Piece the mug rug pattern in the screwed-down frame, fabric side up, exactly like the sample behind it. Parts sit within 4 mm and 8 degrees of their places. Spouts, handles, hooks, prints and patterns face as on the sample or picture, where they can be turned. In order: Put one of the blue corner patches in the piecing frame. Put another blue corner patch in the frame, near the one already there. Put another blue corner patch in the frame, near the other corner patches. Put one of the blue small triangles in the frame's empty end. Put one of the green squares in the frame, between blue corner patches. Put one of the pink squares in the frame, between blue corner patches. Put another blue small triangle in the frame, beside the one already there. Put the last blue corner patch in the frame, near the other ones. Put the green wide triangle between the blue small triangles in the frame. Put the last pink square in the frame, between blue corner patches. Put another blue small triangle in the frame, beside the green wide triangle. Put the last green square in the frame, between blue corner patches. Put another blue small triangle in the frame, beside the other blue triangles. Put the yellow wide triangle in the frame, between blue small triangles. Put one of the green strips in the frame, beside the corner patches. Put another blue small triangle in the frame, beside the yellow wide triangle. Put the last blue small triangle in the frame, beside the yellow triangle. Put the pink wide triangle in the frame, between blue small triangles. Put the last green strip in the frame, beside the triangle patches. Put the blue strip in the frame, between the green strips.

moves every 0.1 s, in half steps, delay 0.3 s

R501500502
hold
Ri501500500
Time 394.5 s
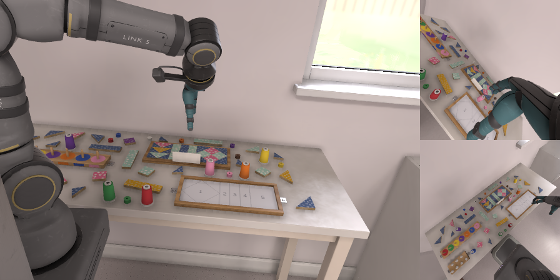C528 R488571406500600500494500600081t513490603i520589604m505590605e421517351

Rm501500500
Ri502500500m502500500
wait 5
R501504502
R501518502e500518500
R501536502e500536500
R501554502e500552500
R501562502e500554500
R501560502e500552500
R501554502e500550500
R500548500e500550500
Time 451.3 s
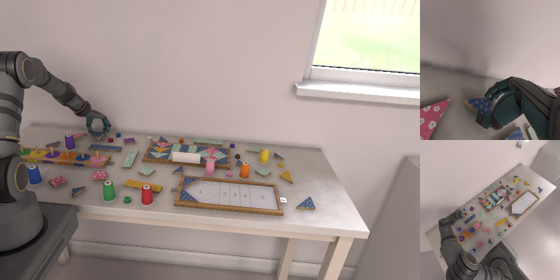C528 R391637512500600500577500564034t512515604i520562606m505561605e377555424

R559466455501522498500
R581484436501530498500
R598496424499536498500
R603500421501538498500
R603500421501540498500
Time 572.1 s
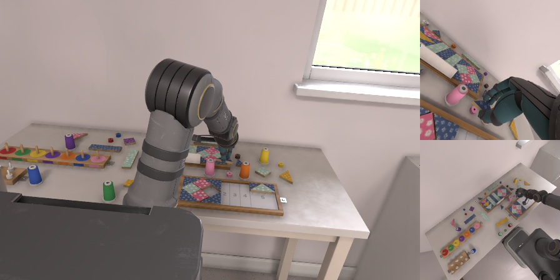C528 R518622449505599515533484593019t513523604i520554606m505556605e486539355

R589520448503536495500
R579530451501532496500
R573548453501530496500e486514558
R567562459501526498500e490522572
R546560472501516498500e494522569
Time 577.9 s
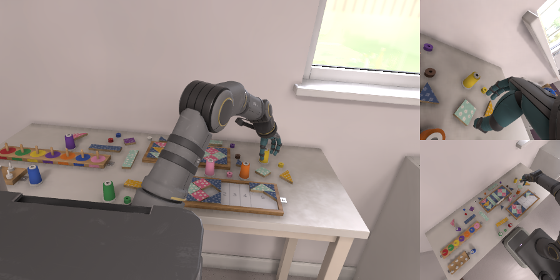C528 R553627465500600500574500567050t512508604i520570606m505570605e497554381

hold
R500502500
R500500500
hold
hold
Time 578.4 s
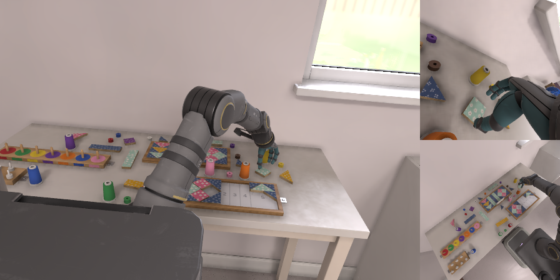C528 R553635466500600500574500567050t512508604i520570606m505570605e498557385

R498510501500496500500
R494522500500492500500
R494532500
R498532499
R499526498
R500518500
R500508500
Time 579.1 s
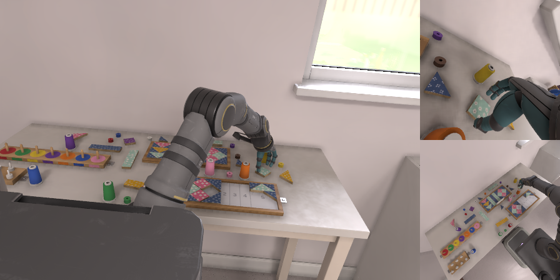C528 R552639466500600500572500570050t512508604i520570606m505570605e499558385

hold
R500500500
Rt501503500i500499500m500499500
Rt501506500i500495500m500495500
hold
Rt500505500i500495500m500495500
Rt500504500i500495500m500496500
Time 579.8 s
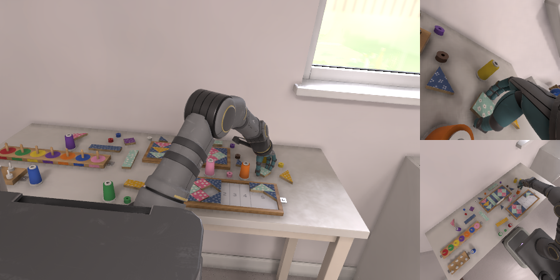C528 R552642466500600500572500570049t512509604i520570606m505570605e499559386

Rt500499500i500494500m501500500
Rt500502500i500499500
hold
Rt500505500m500499500
Ri500499500
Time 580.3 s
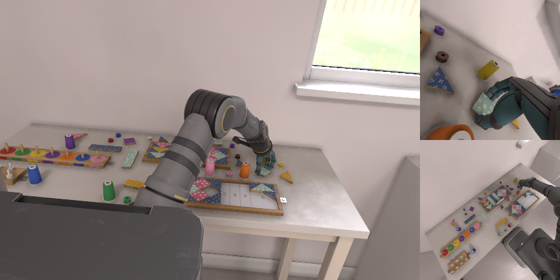C528 R552642466500600500572500570039t513513605i520565606m505565605e499559386

Rt500503500
Ri500497500
R500498500
R500480500
R500454500
R500424500500496500500
R497408497500492500500
R491412492500482500500
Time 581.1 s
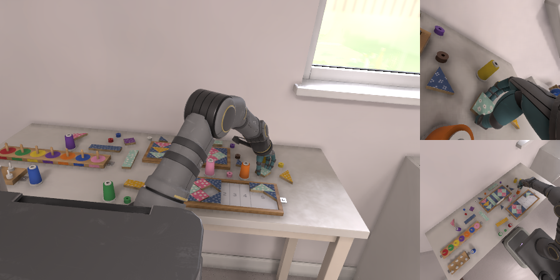C528 R552642466500600500572500570039t513513605i520565606m506566605e499559386

R484430488500472500500
R481458485500462500500
R476480484500456500500
R476494482500454500500
R476500482500452500500
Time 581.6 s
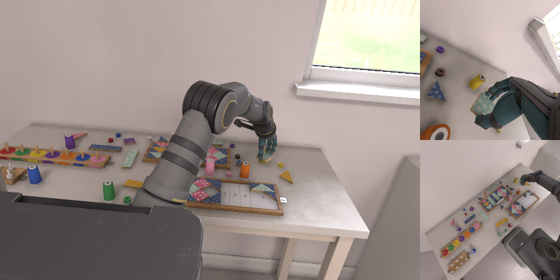C528 R551626465500600500567500574039t513513605i520565606m506566605e499553379

R476500482500452500500
R476500482500452500500
R476500482500454500500t501503499i499498499
R476500482501454502500
R476500482501454502500
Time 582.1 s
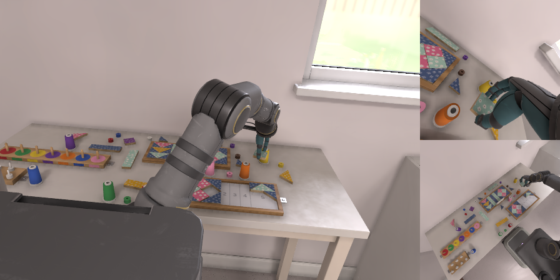C528 R545622461501600500535499594039t513513605i520565606m506566605e504550370

R476500482499452502500
R476500482500452500500e535518477
R476500482500454500500
R476500482500454500500
R474500483500454500500
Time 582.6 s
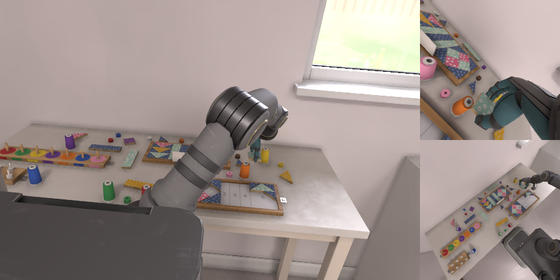C528 R540622457500600501500499600039t513513604i520565605m506565605e511552363

R474500485500454500500
R476500482500454500500
R476500482498454501500
R476500482498452501500
R474500485498454501500
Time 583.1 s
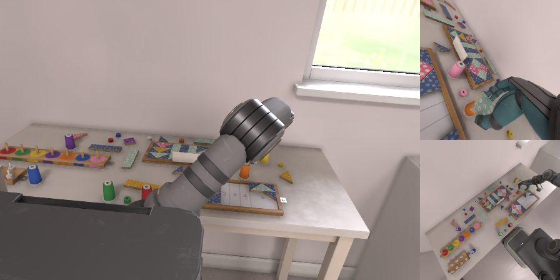C528 R534622453500600501465499594039t513513604i520565605m506565605e517556360

R474500483500454500500
R474500483500454500500
R476500482500454500500
R476500482500454500500
R476500482498454501500
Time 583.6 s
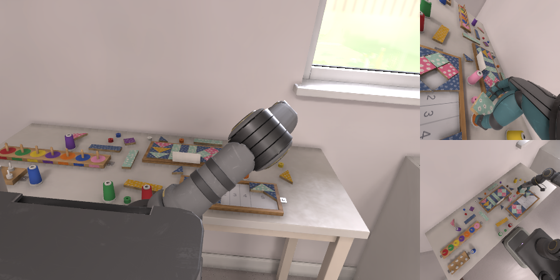C528 R529622449500600500434500575039t513513604i520565605m506565605e521560360

R474500483498452501500
R474500485498454501500
R474500483500454500500
R476498482500454500500
R474498483500454500500
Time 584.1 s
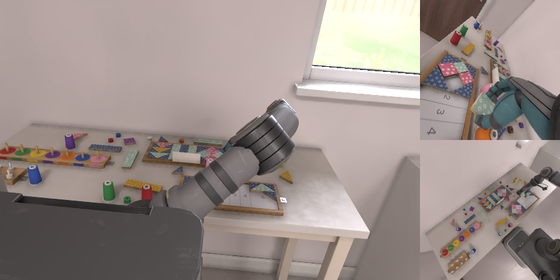C528 R524622445500600500414500551039t513513604i520565605m506565605e523563362

R474500485500454500500
R476500482500454500500
R476500482498452501500
R476498482498452501500
R474500483500454500500e501512516
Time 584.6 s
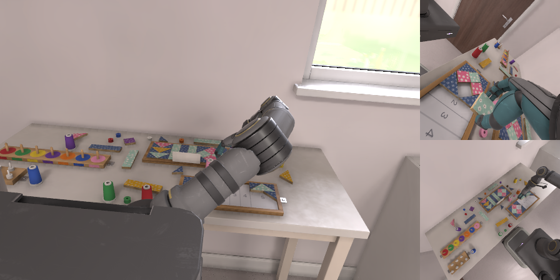C528 R518622441500600500401500514039t513513604i520565605m506565605e523565366

R474500483500454500500
R474502483500454500500
R474512483500454500500
R476530482500454500500
R476552482498454501500
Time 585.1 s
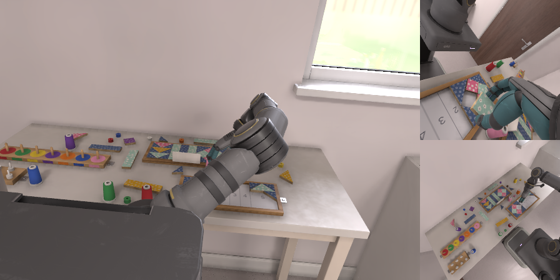C528 R512622437500600500402500478039t513513604i520565605m506565605e523568370

R476568482498454501500
R479566485500462500500
R484552490500472500500t499503500
R492528494500484500500
R495512497500492500500
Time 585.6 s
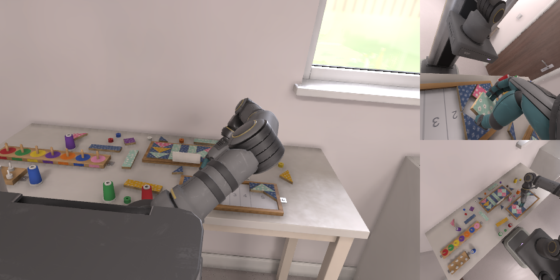C528 R507630433500600499416499445039t513513604i520565605m506565605e522570374

hold
hold
hold
R502500501
R504500501502502501500
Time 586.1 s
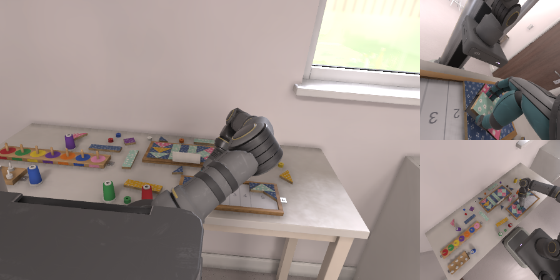C528 R505637432500600500425499434039t512513604i520565605m506565605e522572376

R504502499504502501500
R502504499505502503500
R500506500
R500508500
R500506500
Rt501502500i500499500
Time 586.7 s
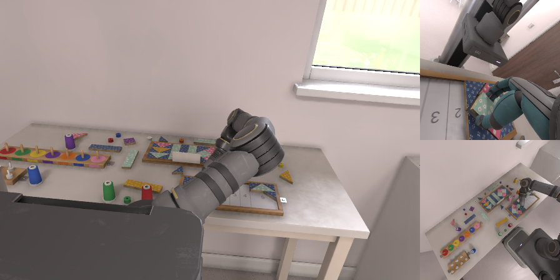C528 R505637432499600502424501435039t512513604i520565605m506565605e523572374

Rt500501500
Rt500499500i500501500m500501500
Rt500499500i500501500m500502500
Rt500498500i500502500m500503500
Rt500497500i500503500m500503500
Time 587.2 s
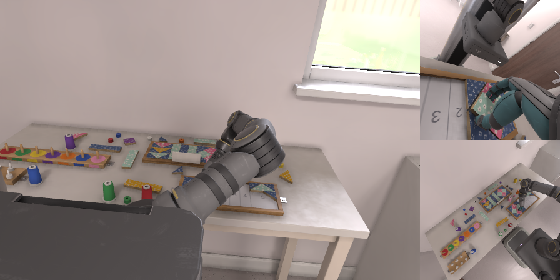C528 R505639432498600502424500435040t512513604i520565605m506565605e523573374

Ri500503500
hold
hold
Ri500501500
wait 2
R500468500
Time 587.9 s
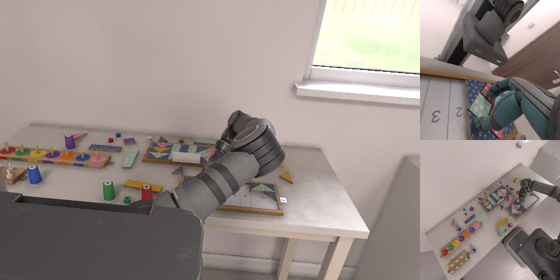C528 R505639432498600502424500435047t512509604i520569605m506569605e523573374

R500436500
R500410500
R500414500
R500440500
hold
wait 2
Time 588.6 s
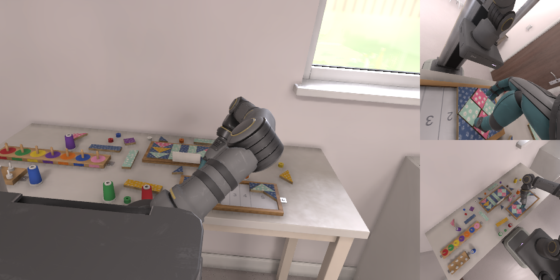C528 R505626432499600502424501435047t512509604i520569605m506569605e521568373

hold
hold
B504498500
B514494500
B530488500
B544483499
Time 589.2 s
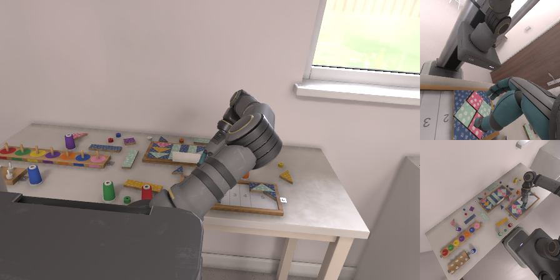C528 R505622432498600502424500435047t512509604i520569605m506569605e520567373

B552479499
B553478499
B548480500
R500498500 B538485500
B522492500
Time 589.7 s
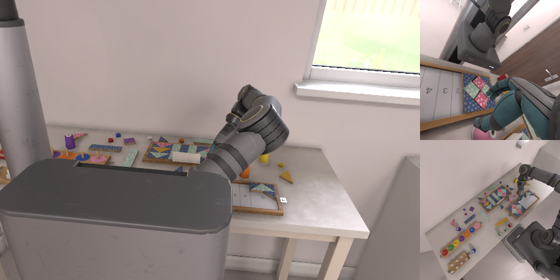C528 R512623446498600502424500435047t512509604i520569605m506569605e527567388

hold
hold
hold
hold
hold
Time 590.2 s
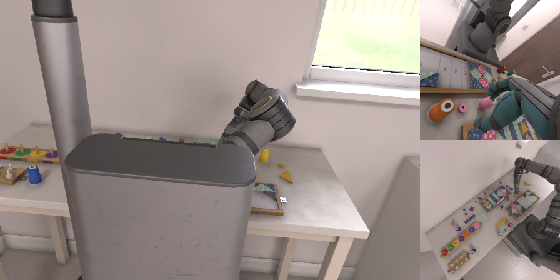C528 R520623462498600502424500435047t512509604i520569605m506569605e535567403

hold
R514500519500506500500t501503500i500497500m500497500
R529500541498514499500t501505500i500495500m500495500
R551508570498524499500t500505500i500495500
R558522583497530497500t500505500i500495500m500495500
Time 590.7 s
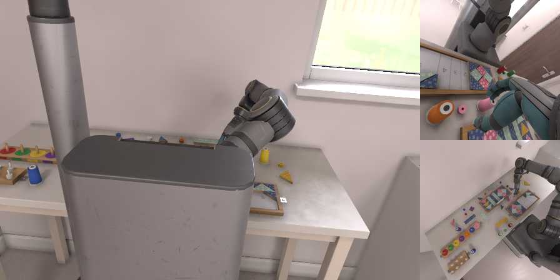C528 R519622462498600502424500435047t512509604i520569605m506569605e534567403

R549548567498524499500t500501500i500499500m500499500
R529566541498516499500t500502500i500499500m500499500
R511564515i500498500m500499500
R504548505t500502500i500499500
R500524500t500502500i500498500m500498500
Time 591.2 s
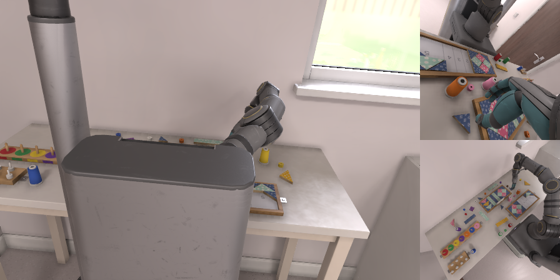C528 R529626475499600500414500448036t513515604i520563605m506563605e532577415

Ri500499500m500499500
Rt500502500m500499500
Rt500501500
Rt500499500
R501502502t500499500
R505512503
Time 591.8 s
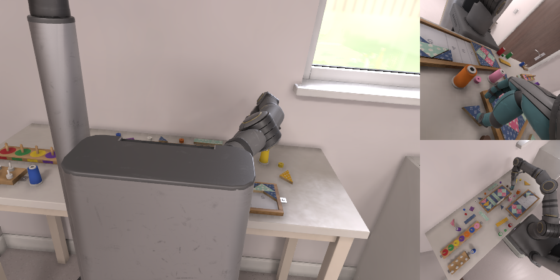C528 R530635477500600500413500451032t513517604i520561605m506561605e532582417

R509526503500502500500
R509532502
R504532501
R500524500
R500516500
hold
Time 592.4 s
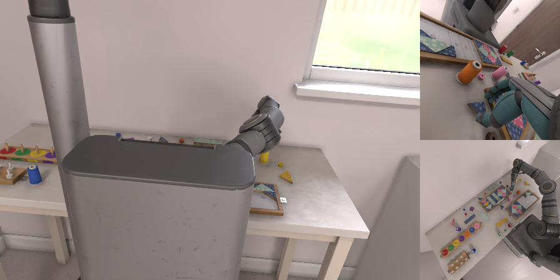C528 R531639477500600500413500451032t513517604i520561605m506561605e533584418

hold
Rt500503500i500498500m500498500
Rt500505500i500495500m500495500
Rt500505500
Rt500505500i500495500m500495500
R500500500t500504500i500495500m500495500
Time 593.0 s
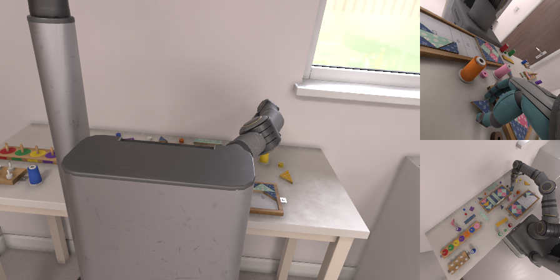C528 R531642477499600500413499451031t513517604i520561605m506561605e533585418

Rt500504500i500495500m500495500
Rt500501500i500499500m499500500
Rt500503499m500500499
hold
Rt500505499i500497499m500498499
Rm500497500
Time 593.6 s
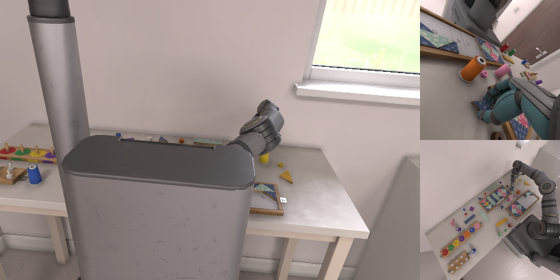C528 R531642477500600500413500451020t513522605i520554606m505554606e533585418

hold
hold
hold
R500474500500502500500
R501448498500504500500
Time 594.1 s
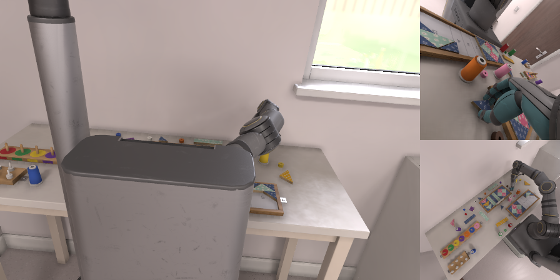C528 R531642477500600500413500451019t513523605i521554605m505554605e533585418

R504416486500512500500
R506406473499522502500
R508414458497534505500
R510436449498542507500e530448420
R510464445498546507500
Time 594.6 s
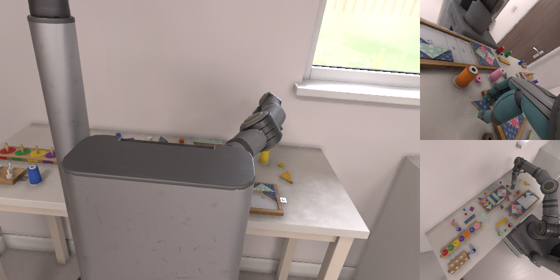C528 R532635476500600500411500454019t513523605i521554605m505554606e533582416

R510484445498546509500
R510496445498546509500
R510500445498546509500
R512500444500548508500
R510500445500546508500
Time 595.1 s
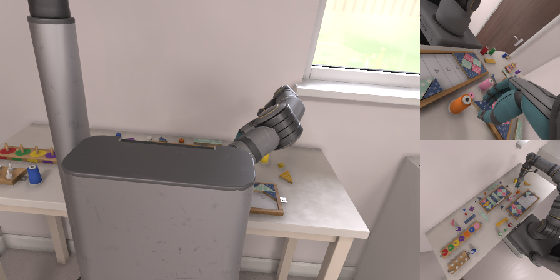C528 R534622465495600500401495486019t513523605i521554605m505554606e538570399

R510500445500546508500
R510500445500546508500
R512498444502546508500
R512500444502546508500
R510500445504546505500
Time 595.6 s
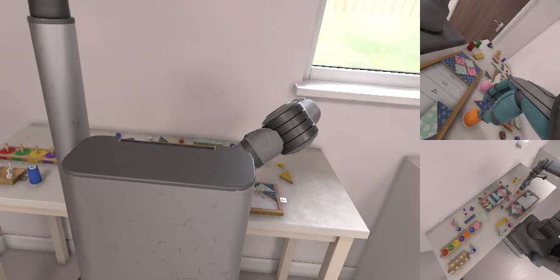C528 R536622452489599503403489521019t513523605i521554605m505554606e539562380

R510502445502546508500e458474425
R510514445504546507500
R510530445504546507500t501504499
R508554452504540505500
R507568462503532503500
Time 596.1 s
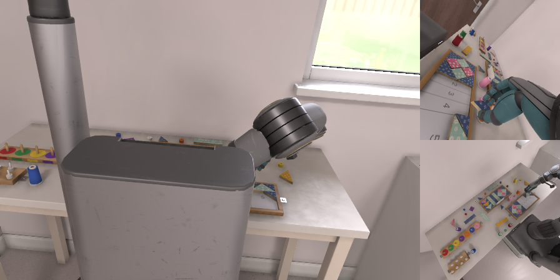C528 R538622441487599509415484551019t513523605i521554605m505554606e531554363

R504564478501518502500
R501548489
R499526498500502500500
hold
hold
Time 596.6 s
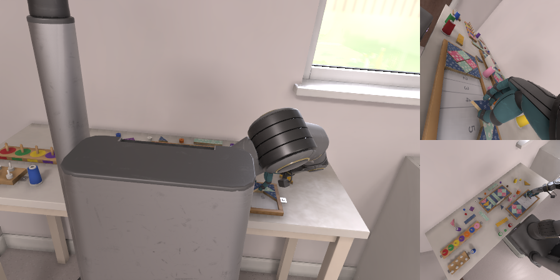C528 R540633431486598516434479572019t513523604i521554605m505554606e527555352

hold
R499498504
R500500506499498498500
R498502507
R499506504
R499510502
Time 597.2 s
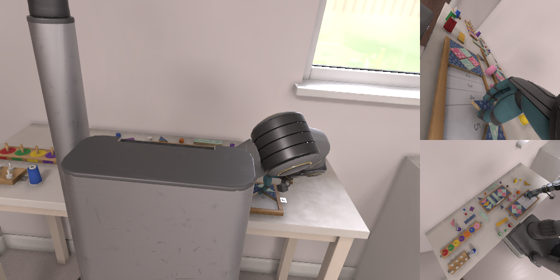C528 R540637431486598516434479572019t513523604i521554605m505554606e528556351

R499512502
R499512502
R500510500
hold
Rt500503500i499498500
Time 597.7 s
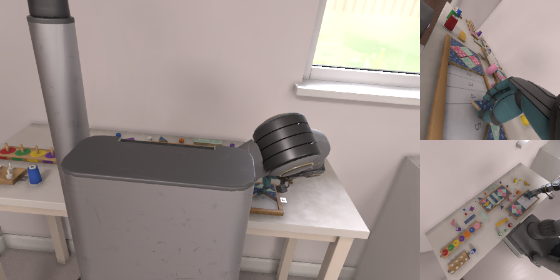C528 R540638432487598516434479572019t513523604i521554605m505554606e529557352

R501500502t500501500i500499500m500499500
Rt500499500i500501500m500501500
Rt500499500i500502500m500502500
Rt500498500i500502500m500503500
Rt500498500i500503500m500503500
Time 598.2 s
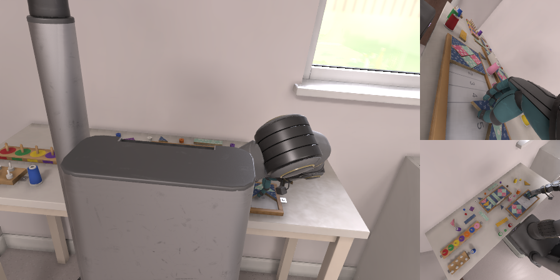C528 R540639431487598516434480572019t513522605i520554606m505554606e530557352

Rt500496500i500504500m500504500
Rt500498500
hold
hold
hold
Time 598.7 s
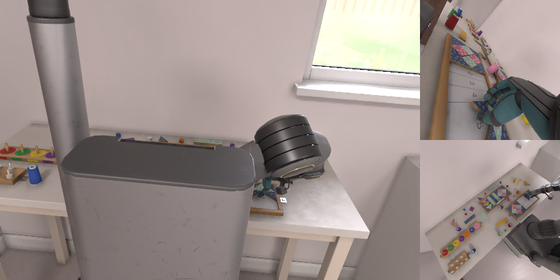C528 R540639432487598516434480572027t513519605i520559606m505559606e530557352

R494502502498500501500
R490502501
R489502503
R493500504
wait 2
R499500502
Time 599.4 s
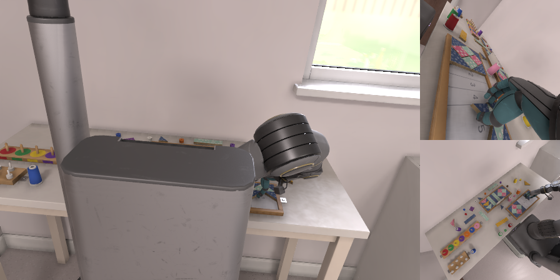C528 R538640432487598515434480572029t513518605i520560606m505560606e530557352

hold
hold
hold
hold
R499500502
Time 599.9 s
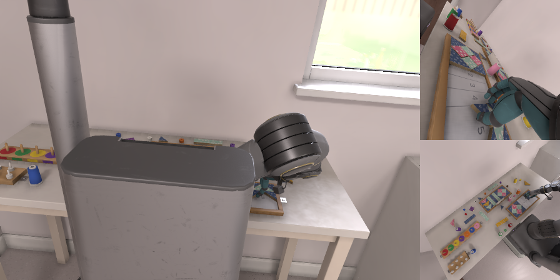C528 R538640432487598515434480572029t513518605i520560606m505560606e530557352

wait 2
R502484499
R503470497
R503464497
R500472500
hold
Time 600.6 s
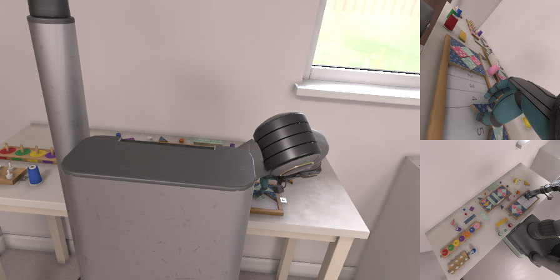C528 R538639432487598515434480572029t513518605i520560606m505560606e529557352

R501494502
hold
hold
hold
B500499500
B500492500
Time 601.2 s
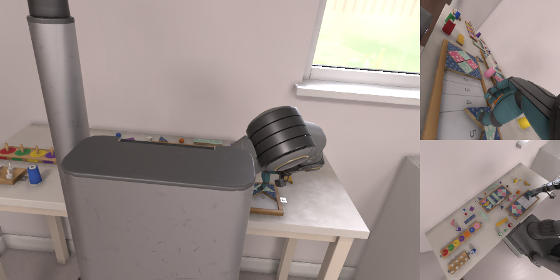C528 R538634432487598515434480572029t513518605i520560606m505560606e526554352

B499481501
R502500501 B499474501
B499480501
hold
hold
hold
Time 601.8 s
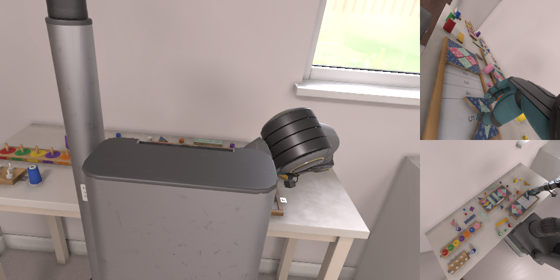C528 R544634431487598515433480572029t513518605i520560606m505560606e532554351

hold
hold
hold
R501496502t500501500i500499500m500499500
R507474510499494498500t500495500i500505500m500505500
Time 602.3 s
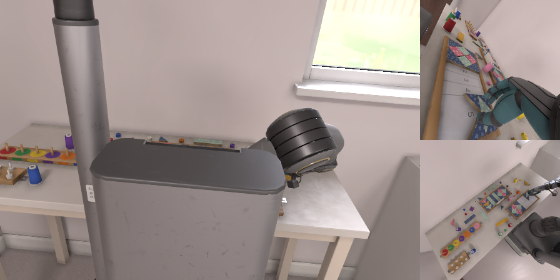C528 R546634431487598515433480572029t513518605i520560606m505560606e534554351

R515450521497486497500t500493500i500508500m500508500
R528438537494474495500
R536442550494464493500
R545462558493458492500
R546480561493456492500
R548496561495456491500
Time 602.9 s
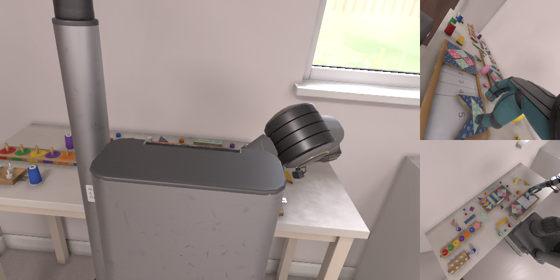C528 R548627434487598513428482567041t513513605i521566606m505566606e535553355

R546502561495456489500
R545510559497456489500
R545522559496456487500
R545546559497456489500
R545564558498458488500
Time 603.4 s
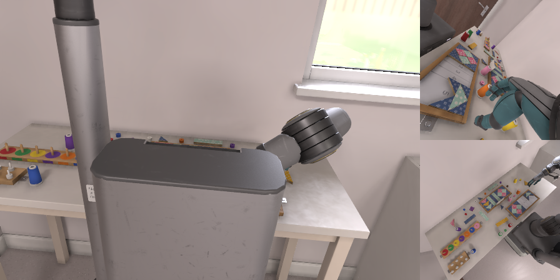C528 R559622446491599505409489540043t513512605i520568606m505568606e547562372

R535564548499464490500
R527548534500474492500
R514526519
hold
hold
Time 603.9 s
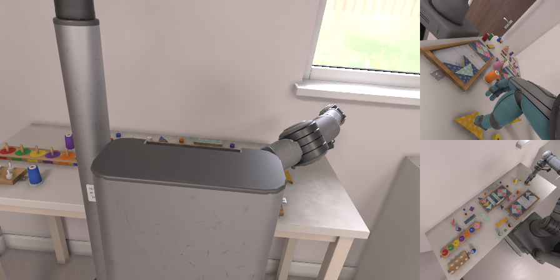C528 R568632459498600500400498509043t513512605i520568606m505568606e552578395

hold
hold
hold
R504512499500498500500
R506524498
R506532500
